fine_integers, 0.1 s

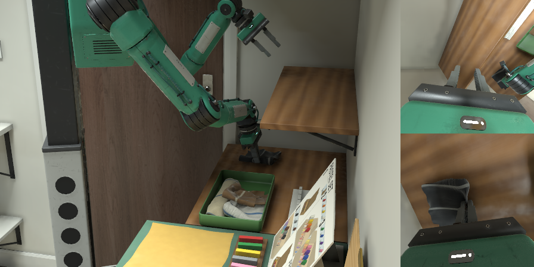R 570 78 821, 28 1 -96, -47 -87 -15, 4. L 605 55 1243, 68 -26 -69, -72 -6 -69, 36. Base. Camera 113 -1744 1629, 12 93 -35, 99 -13 -1
56958,7836,82060,-29262,7718,-4151,422,60496,5450,124341,-18003,18933,-10184,3562,0,0,0

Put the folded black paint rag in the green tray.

56317,6252,82474,-28712,7739,-4252,436,60450,5385,124374,-17992,18933,-10169,3562,-1,10,3
